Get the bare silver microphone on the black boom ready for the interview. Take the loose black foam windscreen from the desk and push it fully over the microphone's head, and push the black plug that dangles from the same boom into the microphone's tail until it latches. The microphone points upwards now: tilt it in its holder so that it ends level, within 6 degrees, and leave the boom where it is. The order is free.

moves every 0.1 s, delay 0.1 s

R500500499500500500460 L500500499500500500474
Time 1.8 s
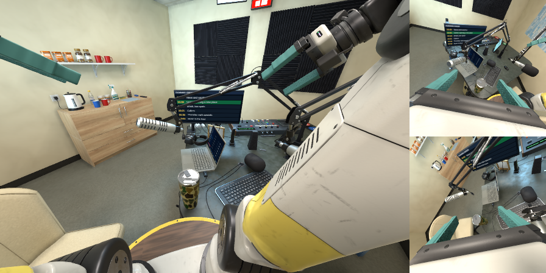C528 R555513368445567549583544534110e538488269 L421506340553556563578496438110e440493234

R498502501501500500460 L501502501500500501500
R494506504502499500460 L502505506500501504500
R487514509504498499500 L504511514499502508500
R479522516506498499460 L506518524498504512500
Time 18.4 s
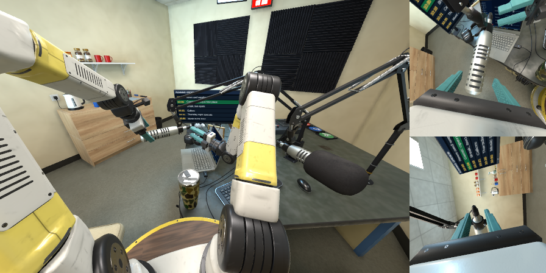C528 R483588433420484557493598517038e543517362 L428574405508579561544552427084e429486282

R523534482493487479540 L482493460
R525536484492485475540e499491492 L477502455501499500500
R528536486493485473533e494491492 L473507453501498500500
R529533488494487472500 L471509454500498500500
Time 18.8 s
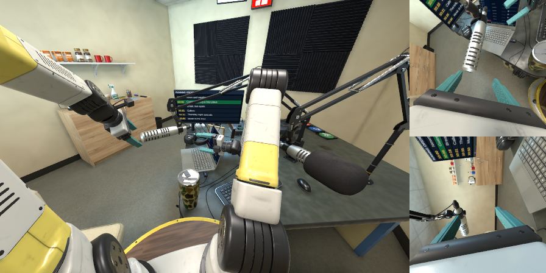C528 R494604426410521539526596509110e544513358 L418573386506578562546553429084e438485267

R532530490494489472500 L470510456500498500500
R535527492496490471500 L468511457500497500500
R539525493497491470500 L467512457500497500500
R540522495498492470500 L467512457500497501500
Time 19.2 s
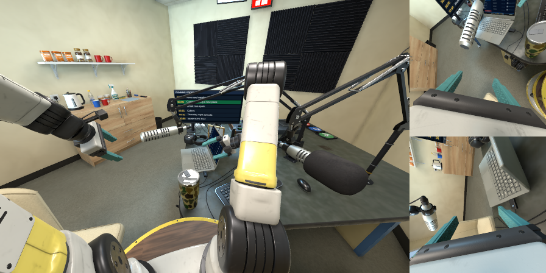C528 R510617423423560523563577509110e540508354 L405578368504577563549554431084e443485257

R542518498500493471500 L469513457500497501500
R544516499502494471500 L470514456500497500500
R547514501503494470500 L473513457500497500500
R550511503505494470500 L477512462499497500500
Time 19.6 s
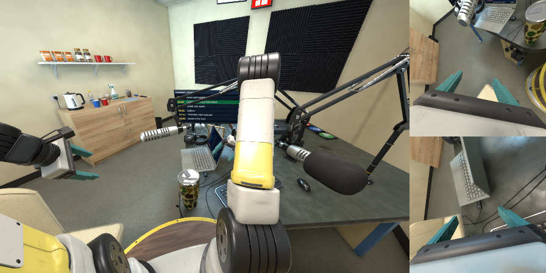C528 R530624423455587519589542518110e533505351 L391584349501576565551555434084e445486252

R552508505506494470500 L484510470499498500500
R553505506507494471500 L489506479500498501500
R554502508509494472500 L494503488
R556499509510495473500 L498501495
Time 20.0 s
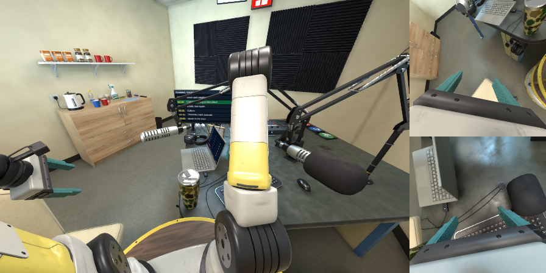C528 R554626426494596527596498529110e528503349 L386587339499576565553555436084e445486251

R554497510510495474500
R550496510510494477500
R539496508508495482500
R526497504506497488500
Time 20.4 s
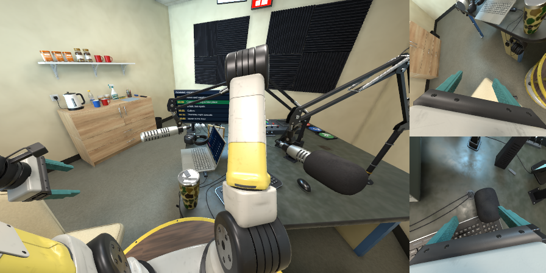C528 R576625431522589541587463533110e528503349 L386587339499577564553555435084e445486251

R513499502503499494500
R505500500501500498500
hold
hold
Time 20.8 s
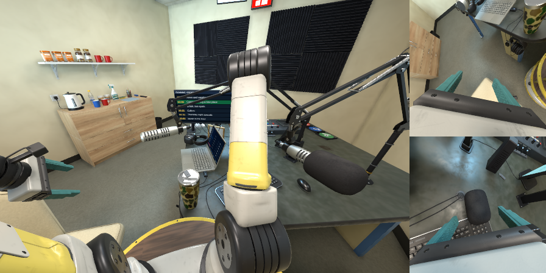C528 R579624432527586543584457533110e529503350 L386587339499577564553555435084e445486251

hold
hold
R501505501
R503512503
R506521507
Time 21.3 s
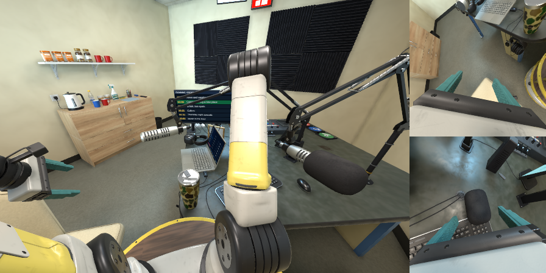C528 R580626432527586543584457533110e530504352 L386587339499577564553555435084e445486251

R508528510
R509530513
R508529513
R508526512
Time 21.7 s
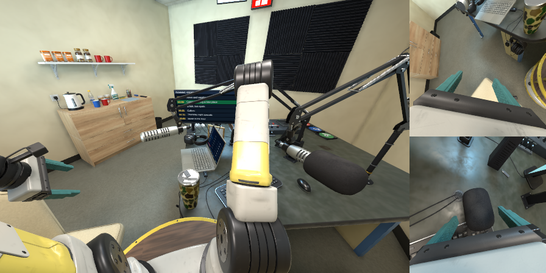C528 R583639437527586543584457533110e537513361 L386587339499577564553555435084e445486251

R508524512
R506520510
R504516507
R504510505
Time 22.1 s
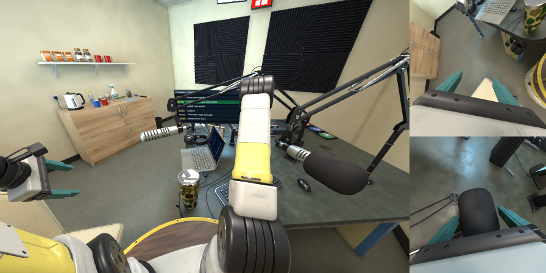C528 R586649442527586543584457533110e542521367 L386587339499577564553555435084e445486251

R503506503
R501502501
hold
hold
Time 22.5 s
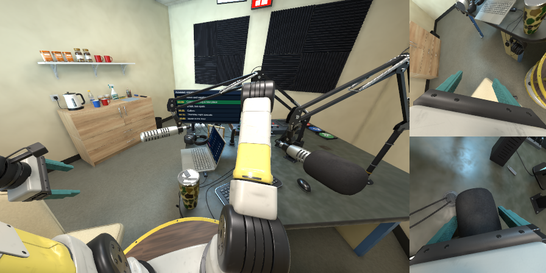C528 R587652444527586543584457533110e543523368 L386587339499577564553555435084e445486251

R500499499500500500465
hold
hold
hold
hold
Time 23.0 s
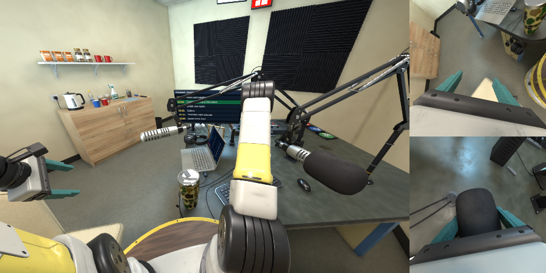C528 R587652444527586543584457533093e543523368 L386587339499577564553555435084e445486251

hold
hold
hold
hold
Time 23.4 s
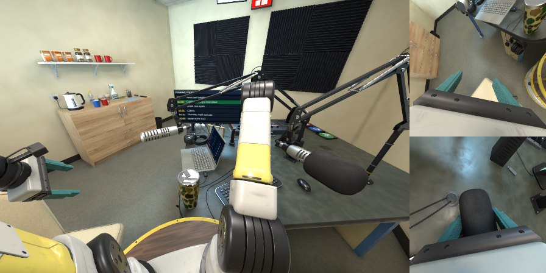C528 R587652444527586543584457533077e543523368 L386587339499577564553555435084e445486251

hold
R499493498
R498486496
R495476493500499500500
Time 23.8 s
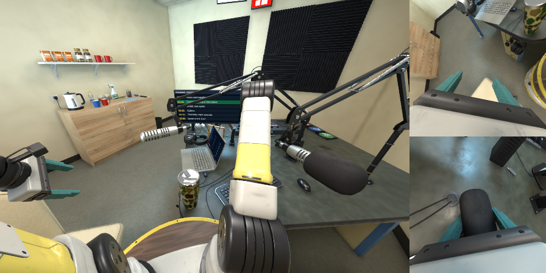C528 R587649443527586543584457533077e542521366 L386587339499577564553555435084e445486251

R492468488500496499500
R482464480498491499500
R473464472496486499500
R465466464495480499500
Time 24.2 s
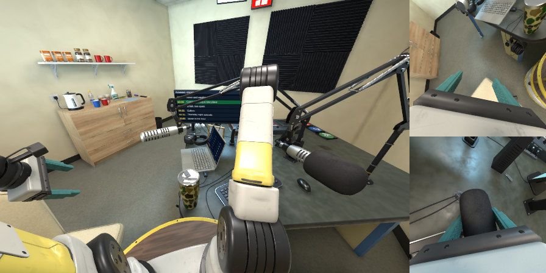C528 R579634435522587544578457545077e538508354 L386587339499577564553555435084e445486251

R460469459494476498500
R456470457493474498500
R455470457493472498500
R455471458493471498500
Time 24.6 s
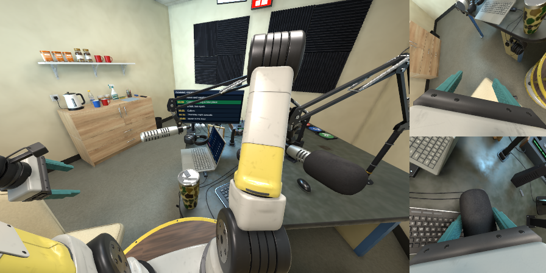C528 R560621417508590542553460575077e536494332 L386587339499577564553555435084e445486251

R455472459493471497500
R454473460493469496500
R453473460493468496500
R453473461494467495500
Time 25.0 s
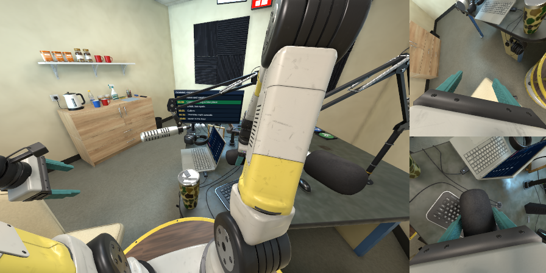C528 R540609400495594534511466594077e538487311 L386587340499577564553555435084e445486251

R453473463494466495500
R453475465494465495500
R453476467495465494500
R454477469496466494500
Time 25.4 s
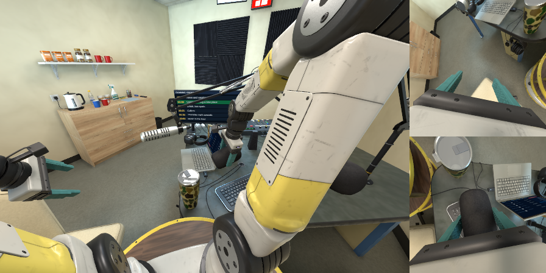C528 R519598385489597523459475588077e543486296 L386587340499577564553555435084e445486251

R455479471496466494500
R456480474497466494500
R455481476497466494500
R455482478497466494500
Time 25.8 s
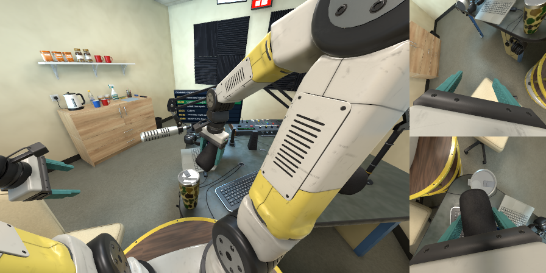C528 R500589374490599513419484557077e543486293 L386587340499577564553555435084e445486251

R455484481498465493500
R456485483499465493500
R457486485499466493500
R457488488499467492500
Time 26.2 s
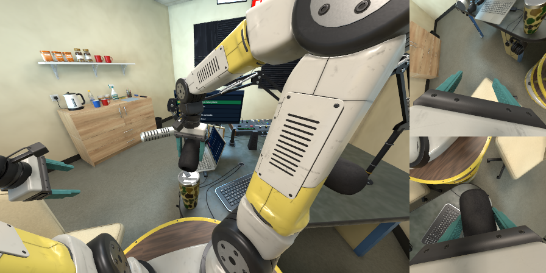C528 R480582366496600507400495507077e537485299 L386587340499577564553555435084e445486251

R457489490500467492500
R457490493501467492500
R457492496501467491500
R456494499501467491500
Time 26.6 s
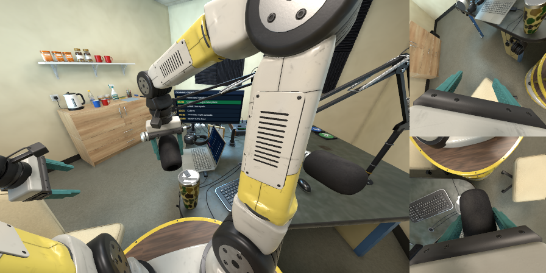C528 R461578364506599508410509457077e524485307 L386587340499577564553555435084e445486251

R455495501502467490500
R454496505503467490500
R454497509503467490500
R454499512504468489500
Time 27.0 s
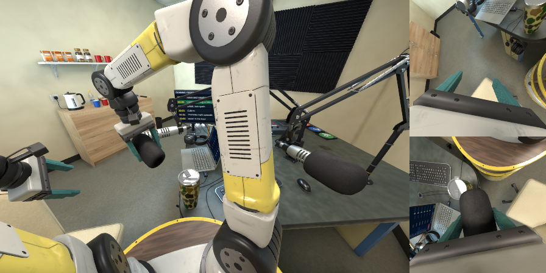C528 R440576366516597517445523420077e506489316 L386587340499577564553555435084e446486251

R454501515504468488500
R453503520505469488500
R451506524506469488500
R450508528506470487500
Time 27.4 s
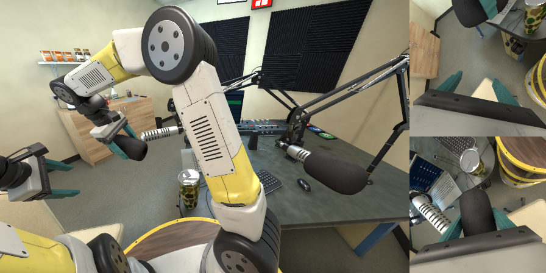C528 R418578375522592533494535406077e485498324 L386587340499577564553555435084e446486251

R450509532506471486500
R456511535506474487500
R466511535506479489500
R483507530505485493500
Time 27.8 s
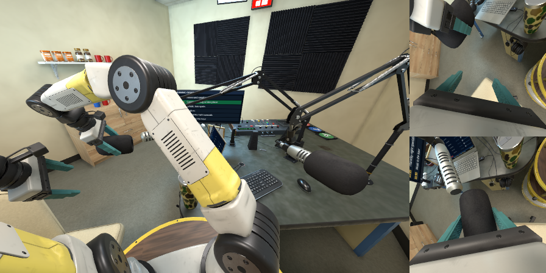C528 R399583390525584548538538415077e465513330 L386587340499577564553555435084e446486251

R498503523504491496500
R507500515502496499500
R509500507
R507499502501499501500
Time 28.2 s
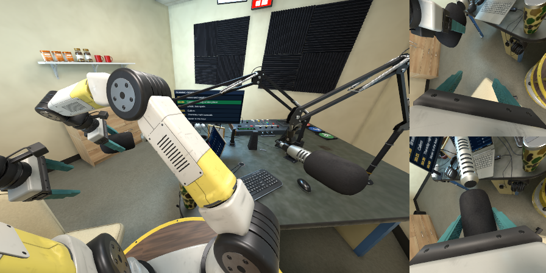C528 R399584397524582553546538420077e465514332 L386587339499577564553555435084e446486251

hold
hold
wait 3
R502499500
hold
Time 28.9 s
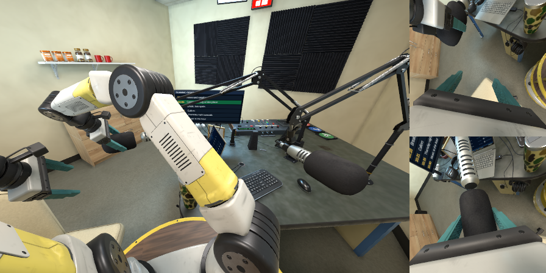C528 R400584397523581554546539421077e466513331 L386587339499577564553555435084e446486251

hold
R502499499
hold
hold
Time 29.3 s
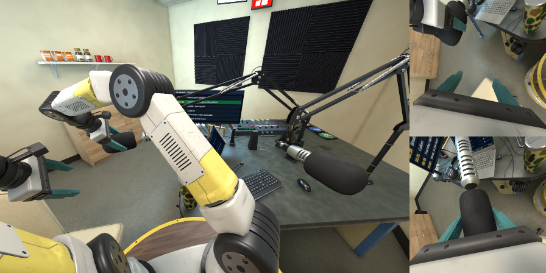C528 R400584398523581554546539421077e466513331 L386587339499577564553555435084e446486251

R503499500500501500500
R505498502
R509498504
R512498505
R512498506
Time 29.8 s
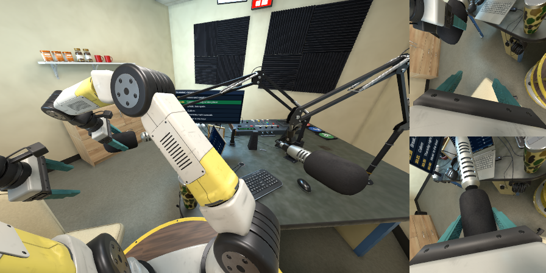C528 R403584399524581553546539420077e468511332 L386587339499577564553555435084e446486251

R512498505
R510499504499500500500
R508499503
R506499502
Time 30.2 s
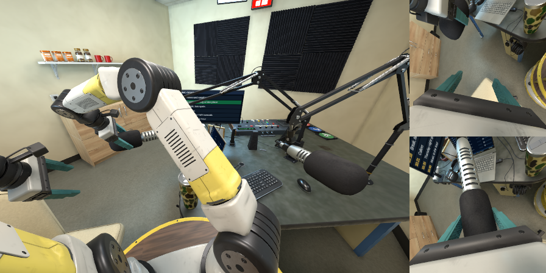C528 R407583402524582553546538420077e471510333 L386587339499577564553555435084e446486251

R504499501
R504499501
R505499501
R506499502
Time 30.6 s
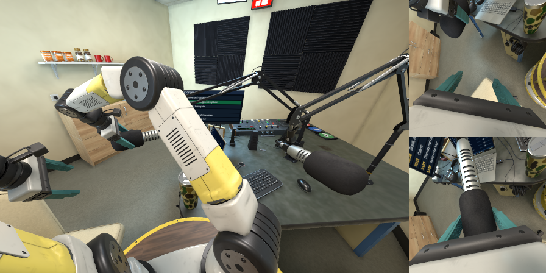C528 R408583402523582553546538420077e472509333 L386587339499577564553555435084e446486251

R507500502
R509500503
R512500505
R518500508500502500497
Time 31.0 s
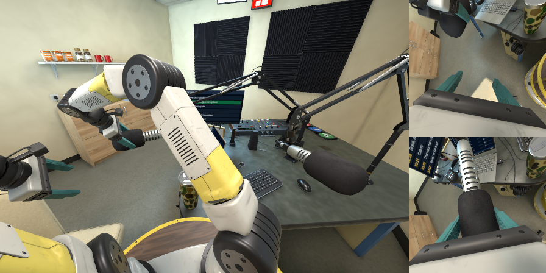C528 R410583403523582553547539420085e474508334 L386587339499577564553555435084e446486251

R519499509500501500497
R520499510500500500497
R520500511
R521499511500501500497
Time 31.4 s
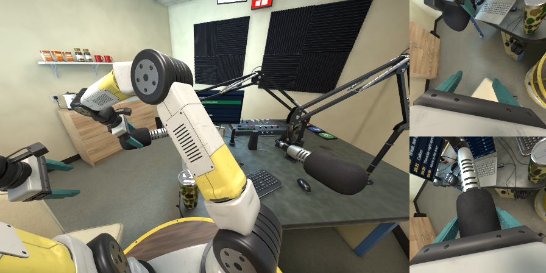C528 R418583408523582553546539420094e479505335 L386587339499577564553555435084e446486251

R520499509
R517499508
R514500506500500500497
R510499505
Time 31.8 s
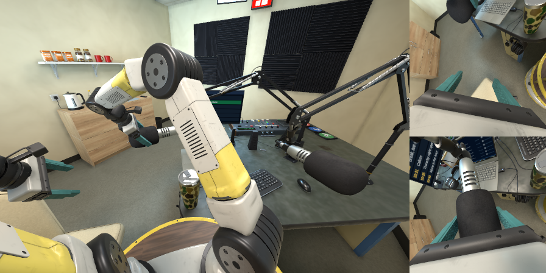C528 R425584412524582552545538419096e484503335 L386587339499577564553555435084e446486251

R508499503500500500507
R506499502
R505499501
R505499501501500500507
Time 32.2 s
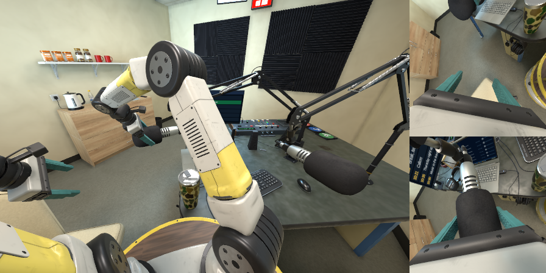C528 R428584414524582552546538420097e485503336 L386587339499577564553555435084e446486251

hold
hold
L501499499
R501499499500500500500
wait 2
